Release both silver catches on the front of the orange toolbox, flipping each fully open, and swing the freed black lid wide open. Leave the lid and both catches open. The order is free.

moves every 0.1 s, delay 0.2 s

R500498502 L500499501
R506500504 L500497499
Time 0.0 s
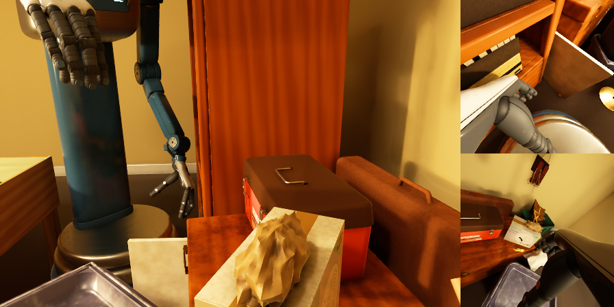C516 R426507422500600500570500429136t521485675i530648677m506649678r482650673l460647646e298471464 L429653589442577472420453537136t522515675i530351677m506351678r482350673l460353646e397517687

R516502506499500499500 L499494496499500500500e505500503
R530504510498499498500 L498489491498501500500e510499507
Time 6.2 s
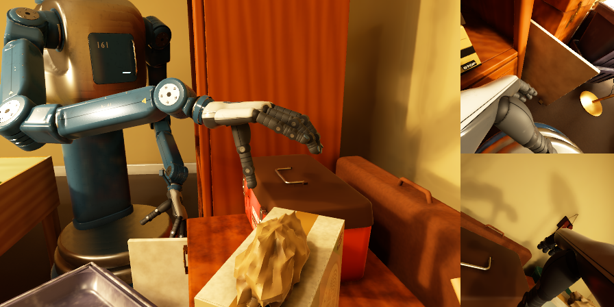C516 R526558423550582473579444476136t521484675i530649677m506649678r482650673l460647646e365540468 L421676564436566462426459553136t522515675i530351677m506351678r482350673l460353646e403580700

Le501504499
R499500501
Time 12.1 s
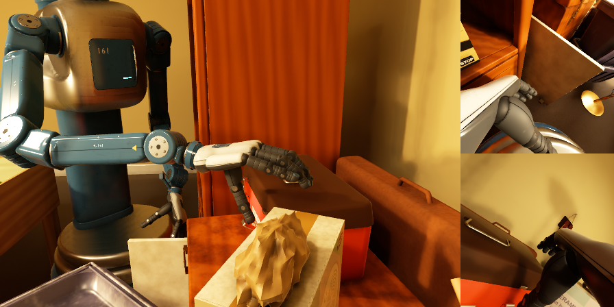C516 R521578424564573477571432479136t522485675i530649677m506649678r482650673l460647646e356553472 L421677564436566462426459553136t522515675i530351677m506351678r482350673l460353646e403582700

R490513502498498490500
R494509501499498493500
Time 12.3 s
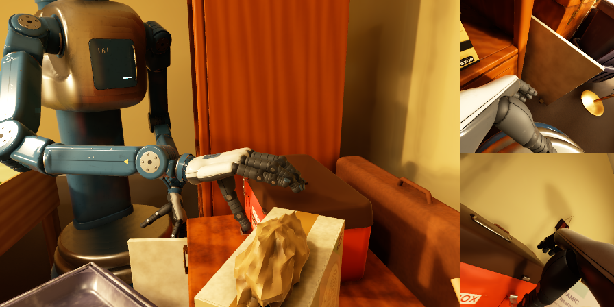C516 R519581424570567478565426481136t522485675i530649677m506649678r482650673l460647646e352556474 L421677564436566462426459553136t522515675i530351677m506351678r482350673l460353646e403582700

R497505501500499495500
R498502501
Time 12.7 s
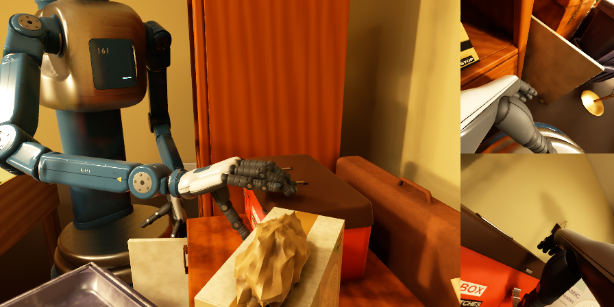C516 R517583424576562478559421483136t521486675i530649677m506649678r482650673l460647646e350557475 L421677564436567462426459553136t522515675i530351677m506351678r482350673l460353646e403582700

hold
R500498502t500497499
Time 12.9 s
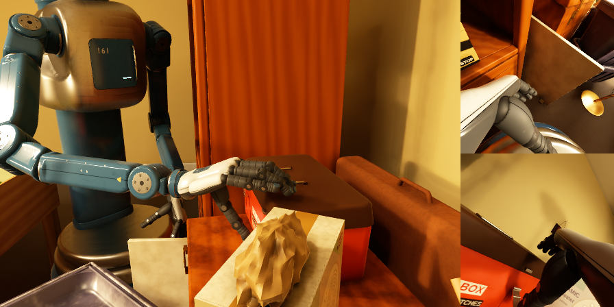C516 R517583424575562478559422482136t521486675i530649677m506649678r482650673l460647646e350557474 L421678564436566462426459553136t522515675i530351677m506351678r482350673l460353646e403582700

R500491503500499501500
R500481507500498502500t500496499
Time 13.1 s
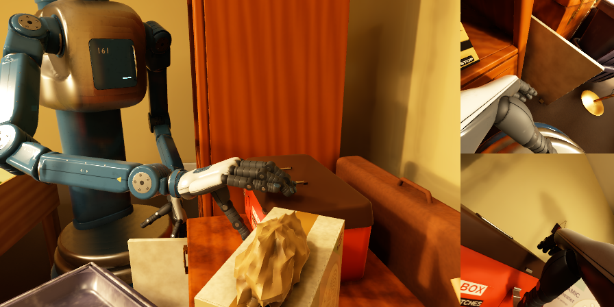C516 R517583425575562479560422482136t521486675i530649677m506649678r482650673l460647646e350557474 L421678564436566462426459553136t522515675i530351677m506351678r482350673l460353646e403582700

R500470515501497504500t500498500
R499468526502497506500t500501500
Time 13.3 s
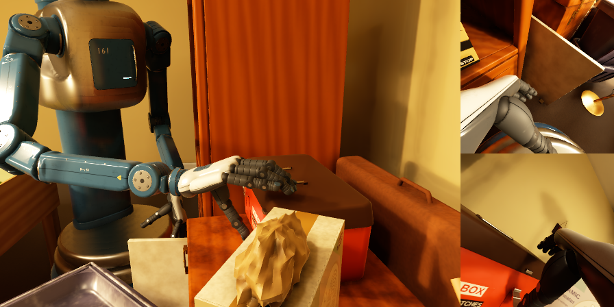C516 R517580425575563479561422483136t521483675i530649677m506649678r482650673l460647646e349555473 L421678564436566462426459553136t522515675i530351677m506351678r482350673l460353646e403582700

R499470535502497506500t500502501
R499475542502496506500
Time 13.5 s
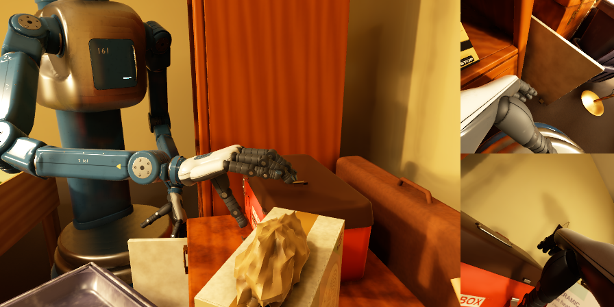C516 R517574430572567482564425483136t521482674i530649677m506649678r482650673l460647646e348554471 L421677564436566462426459553136t522515675i530351677m506351678r482350673l460353646e403582700

R500480545502496506500
R501484546502496506500
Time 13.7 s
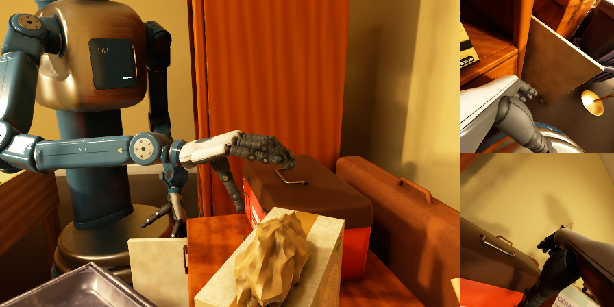C516 R517569439570570484568428484136t521484675i530649677m506649678r482650673l460647646e346555471 L421678564436566462426459553136t522515675i530351677m506351678r482350673l460353646e403582700

R502489549502496507500
R504491549501495507500
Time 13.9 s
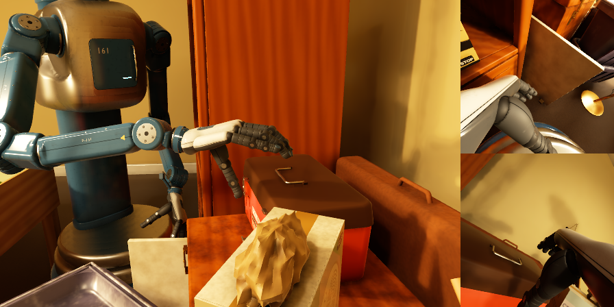C516 R516565451566574487572433485136t521484675i530649677m506649678r482650673l460647646e346556472 L421678564436566462426459553136t522515675i530351677m506351678r482350673l460353646e403582700

R506495550501495507500
R509498548502496506500
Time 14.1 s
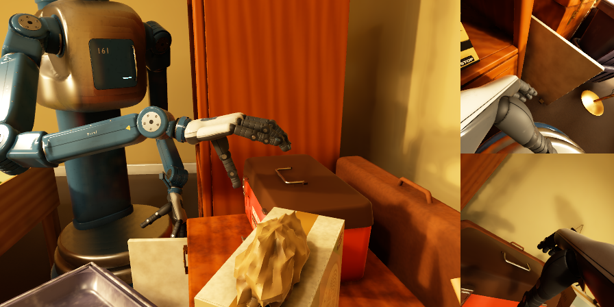C516 R517564459563577489575436486136t521484675i530649677m506649678r482650673l460647646e348557474 L421678564436566462426459553136t522515675i530351677m506351678r482350673l460353646e403582700

R511502543502497505500
R512504534501497505500
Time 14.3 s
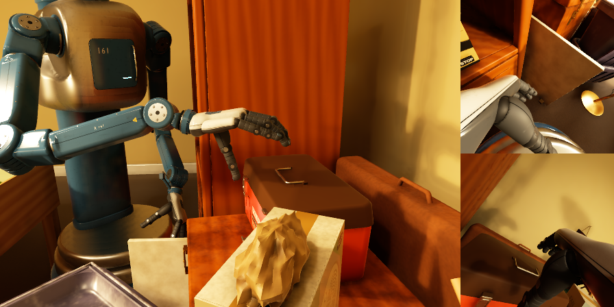C516 R519564471560580492579440488136t521484675i530649677m506649678r482650673l460647646e351558475 L421678564436566462426459553136t522515675i530351677m506351678r482350673l460353646e403582700

R512505525501497504500
R510504515
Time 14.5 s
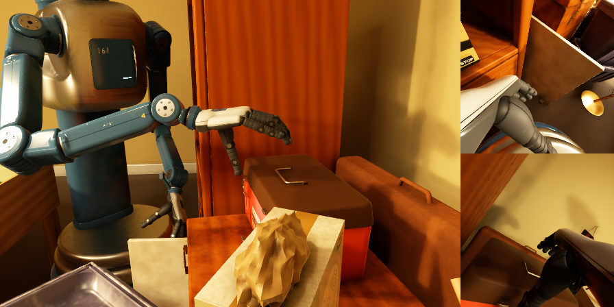C516 R521566478557582494581443489136t521484675i530649677m506649678r482650673l460647646e355559477 L421678564436566462426459553136t522515675i530351677m506351678r482350673l460353646e403582700

R505503508500499501500
hold
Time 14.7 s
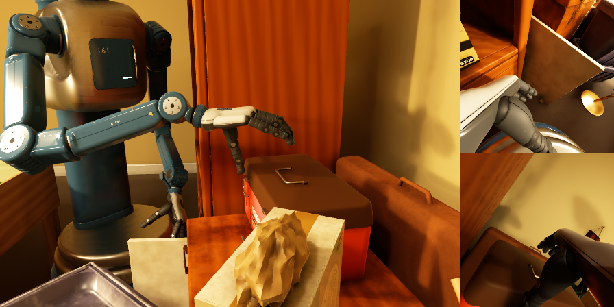C516 R523567480556583495582444490136t521484675i530649677m506649678r482650673l460647646e358558478 L421678564436566462426459553136t522515675i530351677m506351678r482350673l460353646e403582700

hold
hold
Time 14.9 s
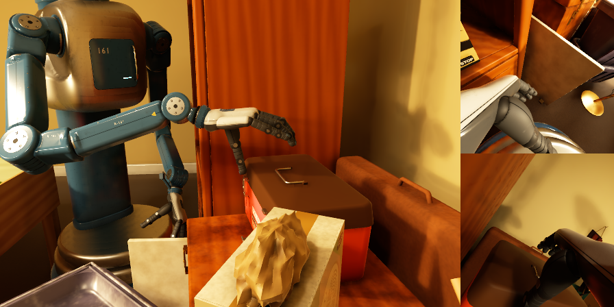C516 R523567481556583495582444490136t521484675i530649677m506649678r482650673l460647646e358558478 L421678564436566462426459553136t522515675i530351677m506351678r482350673l460353646e403582700

hold
hold
R499498501
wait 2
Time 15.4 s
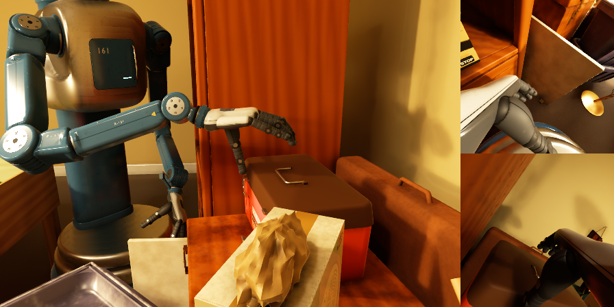C516 R523567481556583495582444490136t521484675i530649677m506649678r482650673l460647646e358558478 L421678564436566462426459553136t522515675i530351677m506351678r482350673l460353646e403582700

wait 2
R500499501
R501499502
R502500502
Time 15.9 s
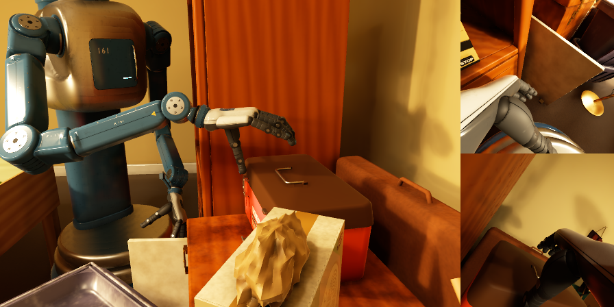C516 R523567481556583495582444490136t521484675i530649677m506649678r482650673l460647646e358558478 L421678564436566462426459553136t522515675i530351677m506351678r482350673l460353646e403582700

R502501501
R502502501
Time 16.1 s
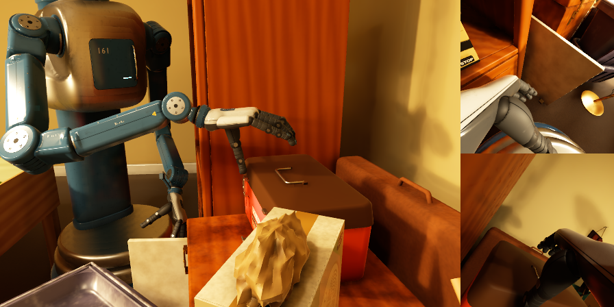C516 R524567481556583495582444490136t521484675i530649677m506649678r482650673l460647646e359558479 L421678564436566462426459553136t522515675i530351677m506351678r482350673l460353646e403582700

R502502501
R503502501
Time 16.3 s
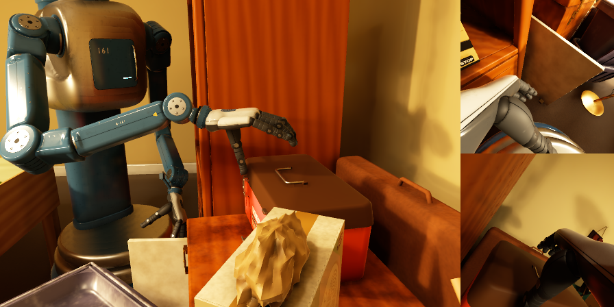C516 R524568481556583495582444490136t521484675i530649677m506649678r482650673l460647646e359559479 L421678564436566462426459553136t522515675i530351677m506351678r482350673l460353646e403582700

R503502501
R502503501
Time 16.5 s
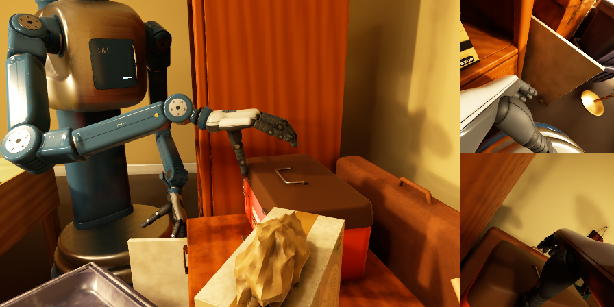C516 R525569481556583495582444490136t521483675i530649677m506649678r482650673l460647646e360559479 L421678564436566462426459553136t522515675i530351677m506351678r482350673l460353646e403582700

R499499500t501502501
Rt501503501
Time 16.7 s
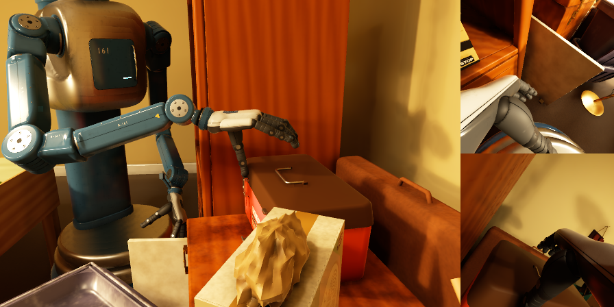C516 R526569481555583495583444490136t520482674i530649677m506649678r482650673l460647646e360559479 L421677564436566462426459553136t522515675i530351677m506351678r482350673l460353646e403582700

Rt501503501
Rt501503501
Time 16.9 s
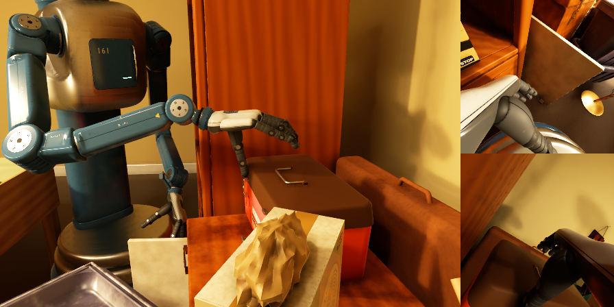C516 R525569481555583495583445490136t521483675i530649677m506649678r482650673l460647646e360558479 L421678564436566462426459553136t522515675i530351677m506351678r482350673l460353646e403582700

hold
Rt501504501
hold
R498500501t501505502
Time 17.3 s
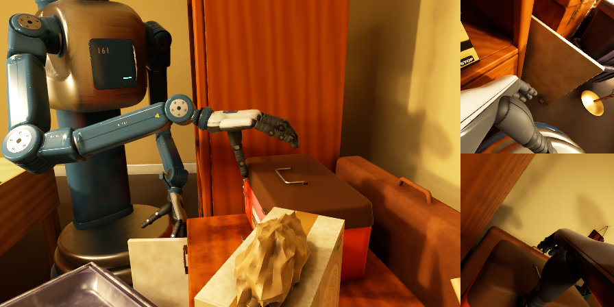C516 R525569481555583495583445490136t521482675i530649677m506649678r482650673l460647646e360559479 L421678564436566462426459553136t522515675i530351677m506351678r482350673l460353646e403582700

R496502500
R495503500
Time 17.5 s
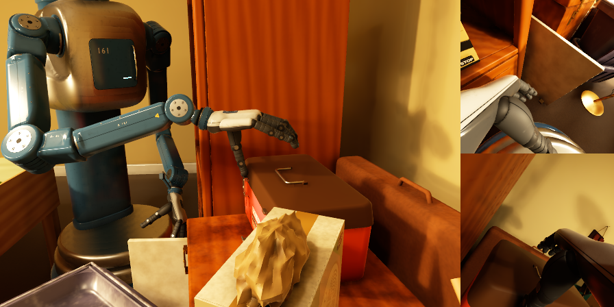C516 R525569481555583495583445490136t521484675i530649677m506649678r482650673l460647646e360559479 L421678564436566462426459553136t522515675i530351677m506351678r482350673l460353646e403582700

R496504500t501503501
R494504500
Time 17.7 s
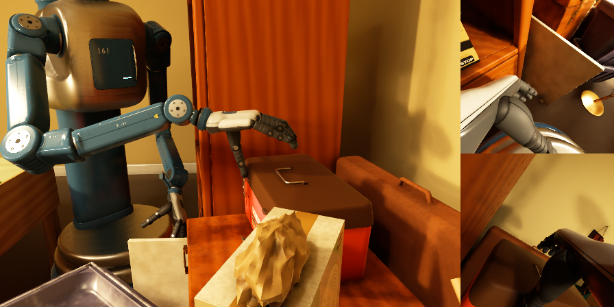C516 R524569481555583495583445490136t522487676i530649677m506649678r482650673l460647646e359559479 L421677564436566462426459553136t522515675i530351677m506351678r482350673l460353646e403582700

R491504499t501499500
R488505498t500497499
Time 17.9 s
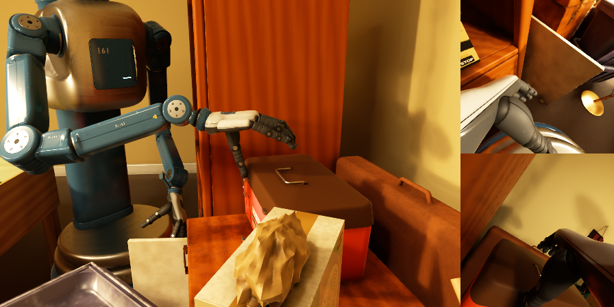C516 R523570481555583495583445490136t522489677i530649677m506649678r482650673l460647646e358559479 L421678564436566462426459553136t522515675i530351677m506351678r482350673l460353646e403582700

R485505498t500494498
R484506498t500493498
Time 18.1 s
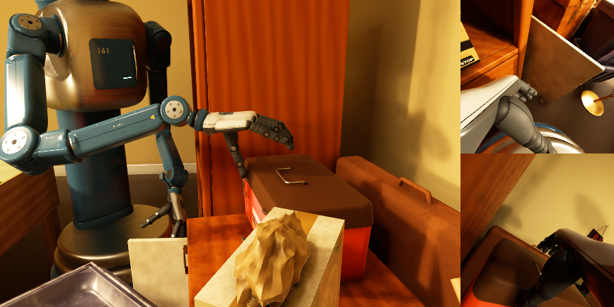C516 R521570481555583495583445490136t522491677i530649677m506649678r482650673l460647646e356560479 L421678564436566462426459553136t522515675i530351677m506351678r482350673l460353646e403582700

R485506499t500496499
R491500499t500497499
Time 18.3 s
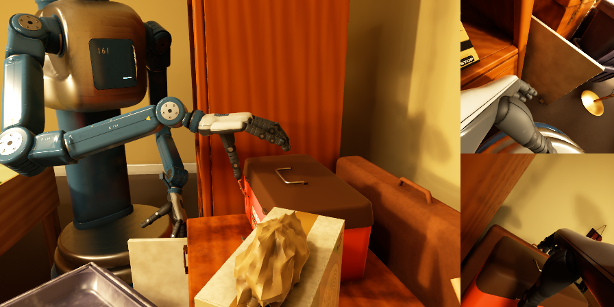C516 R517572480555583494583444490136t522485675i530649677m506649678r482650673l460647646e352560478 L421678564436566462426459553136t522515675i530351677m506351678r482350673l460353646e403583700

R500492501500499500500t500498499
R508488503500498500500t499500500
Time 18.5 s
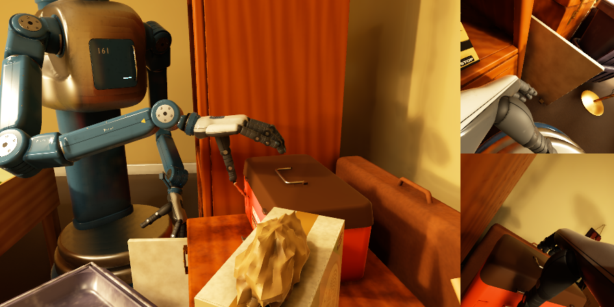C516 R515571480556583495582444490136t522483675i530649677m506649678r482650673l460647646e350561478 L421678564436566462426459553136t522515675i530351677m506351678r482350673l460353646e403583700

R511491503t500502501
R510498503500499499500
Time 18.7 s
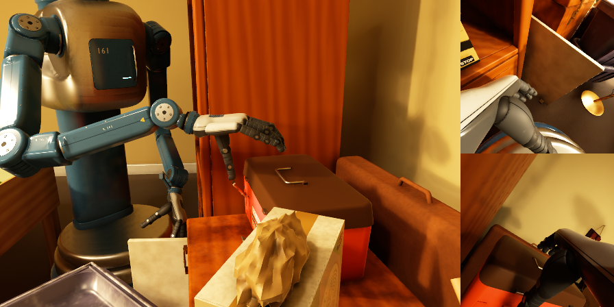C516 R518569480556583495583444491136t521483675i530649677m506649678r482650673l460647646e352559477 L421678564436566462426459553136t522515675i530351677m506351678r482350673l460353646e403582700

R507503502500498498500
R502508501500498497500
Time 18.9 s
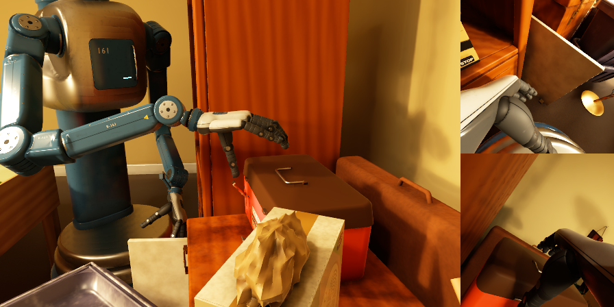C516 R519569481556583496582444492136t522484675i530649677m506649678r482650673l460647646e354559477 L421678564436566462426459553136t522515675i530351677m506351678r482350673l460353646e403582700

R496510501499498496500
R489514502499498494500
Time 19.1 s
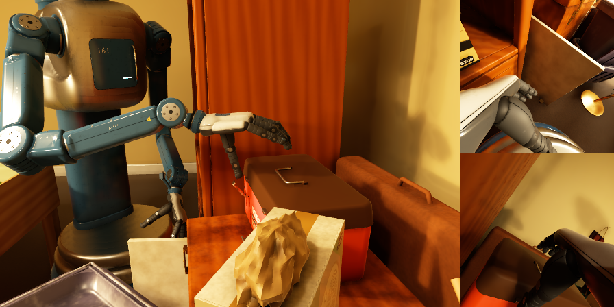C516 R520571481557582497582443493136t522485675i530649677m506649678r482650673l460647646e354559477 L421678564436566462426459553136t522515675i530351677m506351678r482350673l460353646e403582700

R483514501499498492500
R481516501500498490500
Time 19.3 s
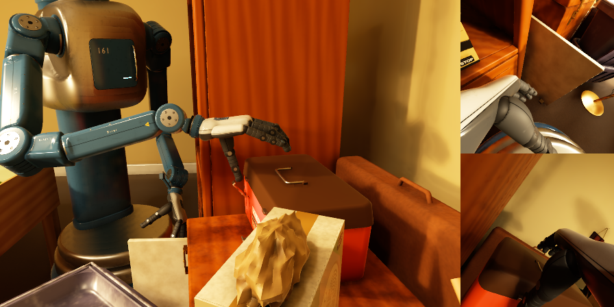C516 R519573481560580497579440495136t522485675i530649677m506649678r482650673l460647646e350561478 L421678564436566462426459553136t522515675i530351677m506351678r482350673l460353646e403582700

R481517500499498489500
R484517500499498489500
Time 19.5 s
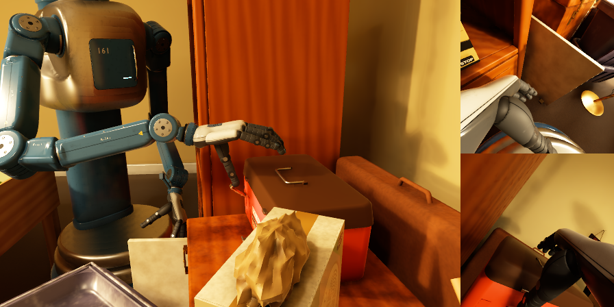C516 R514577481567574497574433496136t522485675i530649677m506649678r482650673l460647646e344563479 L421677564436566462426459553136t522515675i530351677m506351678r482350673l460353646e403582700

R487516501500498489500
R491512501500498490500
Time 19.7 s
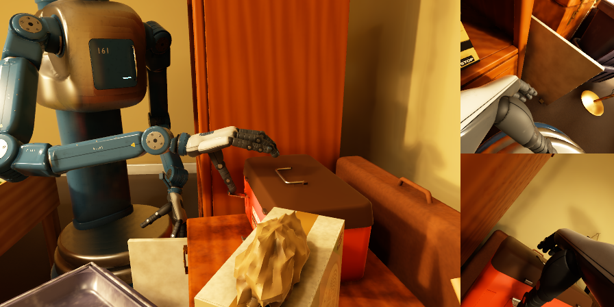C516 R512580481572570497570428498136t522485675i530649677m506649678r482650673l460647646e339566481 L421677564436566462426459553136t522515675i530351677m506351678r482350673l460353646e403582700

R494509501500499493500
R497503501
